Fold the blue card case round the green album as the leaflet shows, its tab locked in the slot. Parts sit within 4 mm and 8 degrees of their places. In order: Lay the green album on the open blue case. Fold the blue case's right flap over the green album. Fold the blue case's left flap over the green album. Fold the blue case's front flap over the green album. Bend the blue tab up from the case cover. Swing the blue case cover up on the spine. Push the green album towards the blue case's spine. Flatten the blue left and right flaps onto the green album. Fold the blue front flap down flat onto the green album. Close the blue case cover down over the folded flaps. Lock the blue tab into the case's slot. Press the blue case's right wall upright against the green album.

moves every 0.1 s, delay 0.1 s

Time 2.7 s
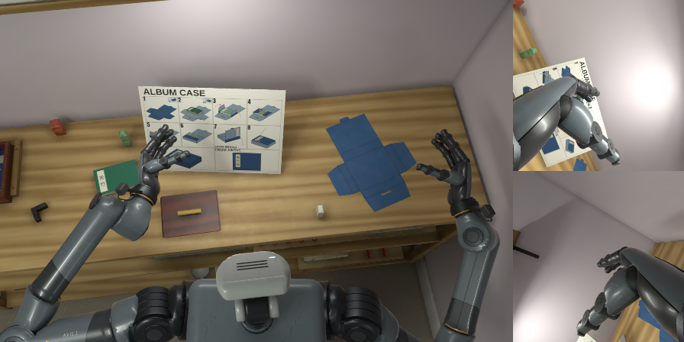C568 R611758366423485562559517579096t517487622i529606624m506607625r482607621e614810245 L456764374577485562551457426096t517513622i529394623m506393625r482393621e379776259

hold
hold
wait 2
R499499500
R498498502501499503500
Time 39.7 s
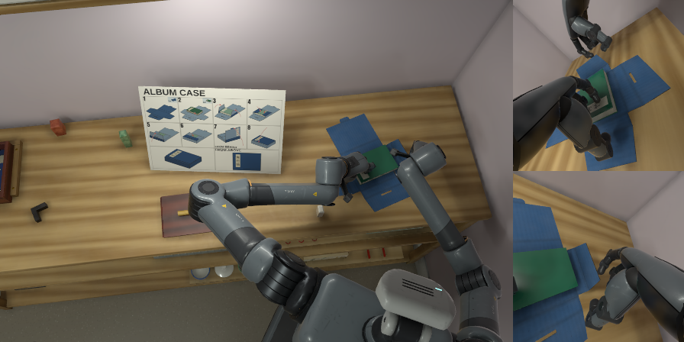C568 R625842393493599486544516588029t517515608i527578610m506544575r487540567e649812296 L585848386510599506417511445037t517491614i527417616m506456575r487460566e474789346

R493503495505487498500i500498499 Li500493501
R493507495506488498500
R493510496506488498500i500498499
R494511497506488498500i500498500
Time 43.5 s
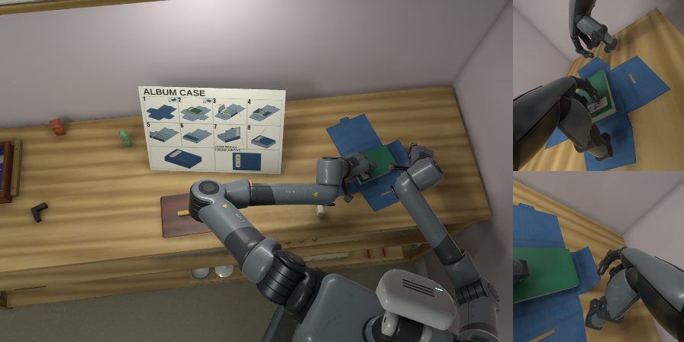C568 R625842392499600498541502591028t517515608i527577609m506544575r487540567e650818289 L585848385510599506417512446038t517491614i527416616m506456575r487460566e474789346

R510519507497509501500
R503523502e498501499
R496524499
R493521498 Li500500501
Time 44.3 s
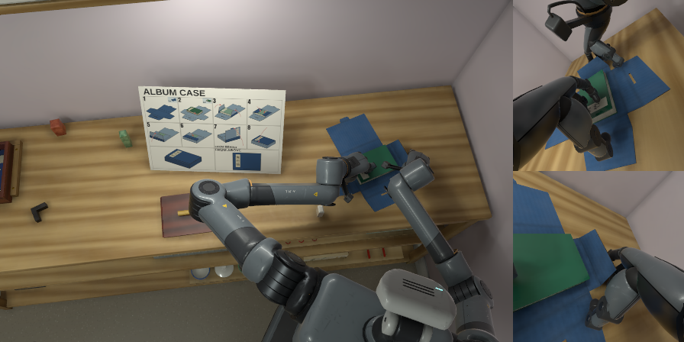C568 R625855392497600494550507586028t517515608i527577609m506544575r487540567e646819290 L585848385510599506417512446038t517491614i527416616m506456575r487460566e474789346

R496496499501499500500
R496496499502496499500
R496497498503493498500
R494498497504491498500
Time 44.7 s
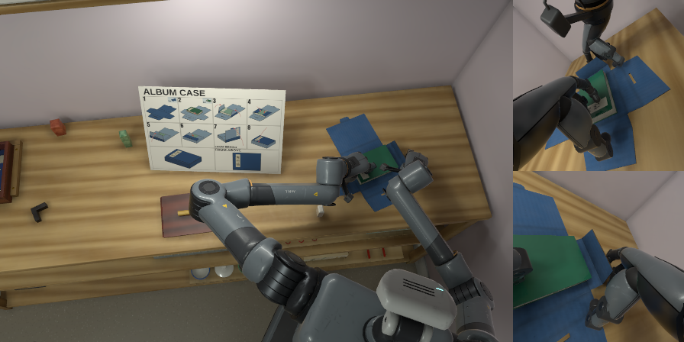C568 R624853392498600496547504588029t517515608i527578609m506544575r487540567e646820289 L585848385510599506417512446038t517491614i527417616m506456575r487460566e474789346

R494499497504489498500 Li500500502
R494501497505487498500i500498500
R494503497506486498500i500497500
R495505497506487499500
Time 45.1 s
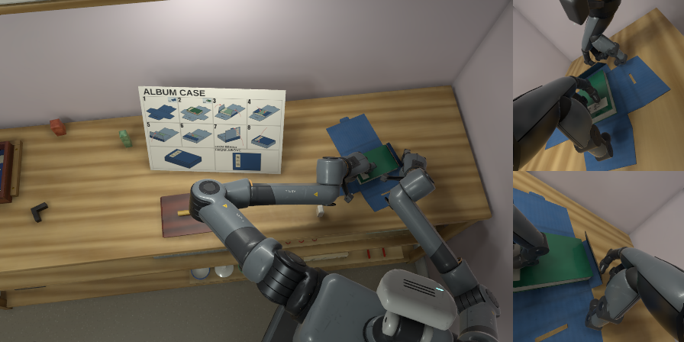C568 R622852390502600505532495595030t517515608i527579609m506544575r487540567e650821284 L586848386510599506417511446037t517491614i527417616m506456575r487460566e474789346

R496506498504490499500i499496500
hold
hold
Ri500498501
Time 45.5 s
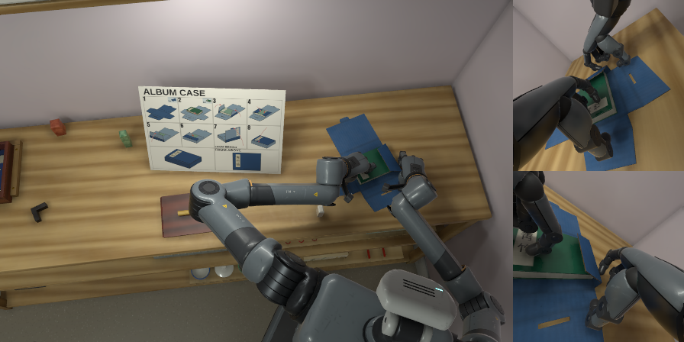C568 R621853390502599511521489597028t517515608i527576609m506544575r487540567e653822280 L585848385510599506417512446038t517491614i527417616m506456575r487460566e474789346

hold
R500500501500499500500
R500496501501498500500
R501494501502497500500i500499500
R500494501502497499500
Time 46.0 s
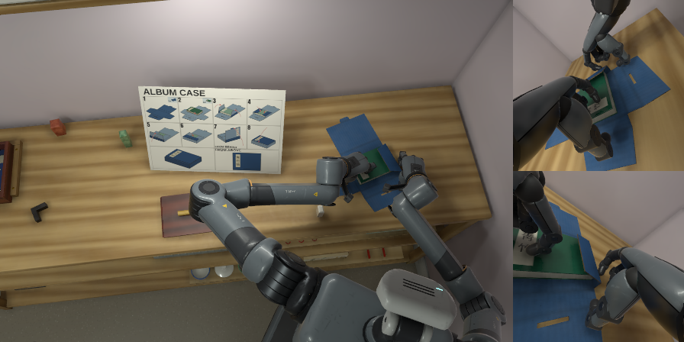C568 R621851390502599512519488597028t517515608i527576610m506544575r487540567e653822280 L585848385510599506417512446038t517491614i527417616m506456575r487460566e474789346

R500496500502498499500i500500499
R500497501502498500500
R500500500502498500500i500501499
R498502500502497500500
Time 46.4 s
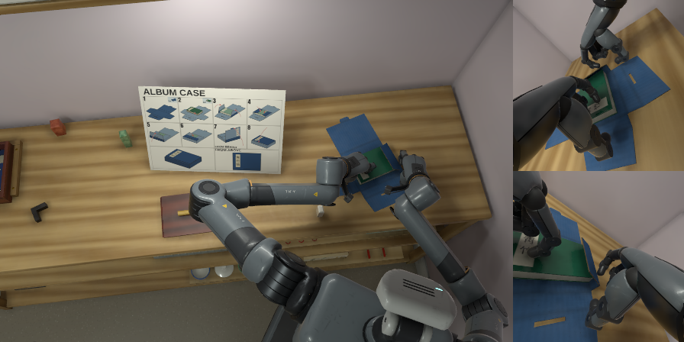C568 R621849390502599515516485598028t517515608i527576609m506544575r487540567e655822279 L585848385510599506417512446038t517491614i527417616m506456575r487460566e474789346

R497504499503497500500
R497505499504496499500
R497507499504495499500
R497508499504495500500
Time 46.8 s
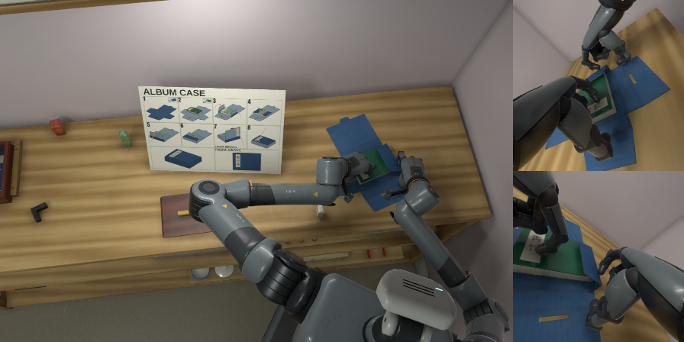C568 R620850389502598521511479597029t517515608i527577609m506544575r487540567e655823276 L585848385510599506417512446038t517491614i527417616m506456575r487460566e474789346

R497507499504496500500
R496507499504496500500i500500501
R496508499502496500500 Li500500501
R496508498e503500498
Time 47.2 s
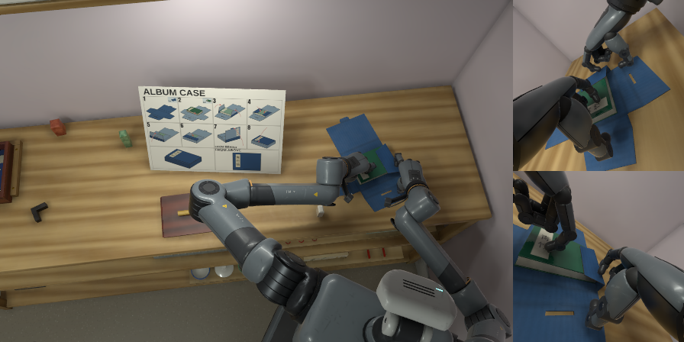C568 R618851389501596528505472596029t517515608i527578608m506544575r487540567e656824272 L585848385510599506417512446038t517491614i527417616m506456575r487460566e474789346

R496507499i500499502
R497507500499500499500i500498502
hold
Ri500498502
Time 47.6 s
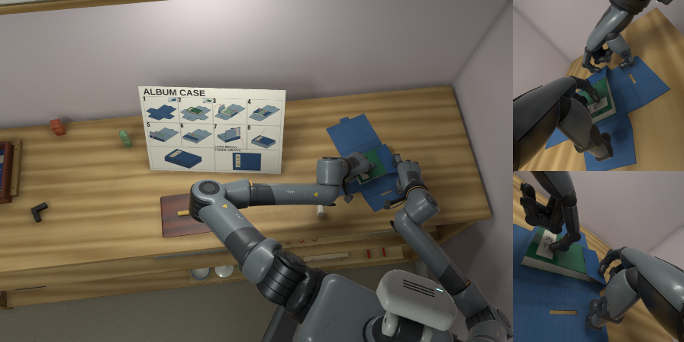C568 R617851388501596529504471596029t517515608i527578608m506544575r487540567e657824272 L585848385510599506417511446038t517491614i527417616m506456575r487460566e474789346

hold
R500509500i500497502 L496504500500500501500
R500510500 L493496498502500498500i500501502
R500511500 L484491501505500493500
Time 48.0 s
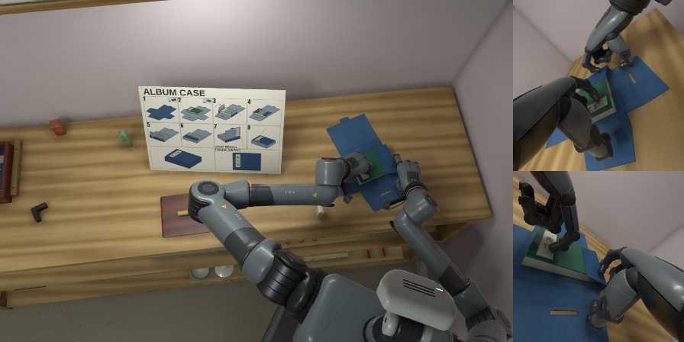C568 R617851388501595530504470595029t517515608i527578609m506544575r487540567e657825271 L584848385511599507417513446038t517491614i527415617m506456575r487460566e474789345

L472491506508500488500i500501500
L469499505509500486500i500500499
L479507499509501486500
L488511497507501490500
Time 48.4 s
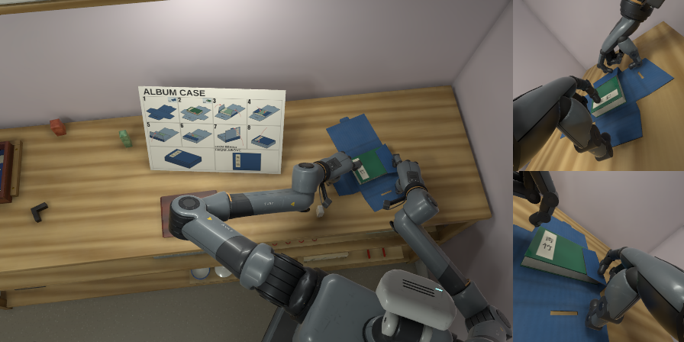C568 R617851389501595530504470595029t517515608i527577609m506544575r487540567e657825271 L575845386528594518421533448037t517491614i527417617m506456575r487460566e463787334

L495512499i500500499
L499511501
L500509501
L501506502
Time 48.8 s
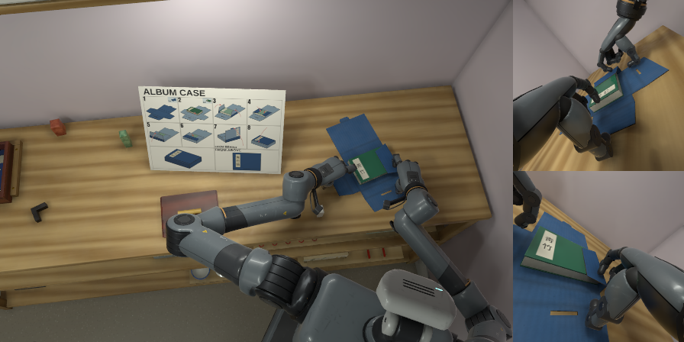C568 R617851389501595530504470595029t517515608i527577609m506544575r487540567e657825271 L573849385534591522423541451037t517491614i527417616m506456575r487460566e460795325

L503503502
L505503503
L506503504
L506503504
